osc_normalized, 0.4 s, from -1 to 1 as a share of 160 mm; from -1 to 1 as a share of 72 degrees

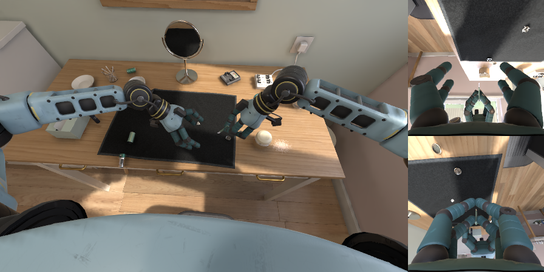R 417 -56 154, -2 45 -89, -100 6 5, 0, tips 19 -7 131, 19 6 130, -19 8 131, -19 -8 131. L 408 68 125, -1 -64 -77, 100 -1 0, 82, tips 19 49 131, 19 -50 131, -19 -51 131, -19 51 131. Base. Head 6 60. Camera 120 7 617, 49 5 -87, 10 -100 0

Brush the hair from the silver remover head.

[0.114, -0.593, -0.009, 0.044, -0.034, 0.028, 1.00, 0.000, 0.000, 0.000, 0.000, 0.000, 0.000, 0.000, 0.000, 0.000, 0.000, 0.000, 0.000, 0.071, -0.157, -0.049, 0.133, -0.001, -0.001, 0.16, 0.000, -0.091, -0.001, 0.000, 0.085, -0.001, 0.000, 0.081, -0.001, 0.000, -0.080, -0.001, 0.000, 0.000, 0.000, 0.000, 0.000]
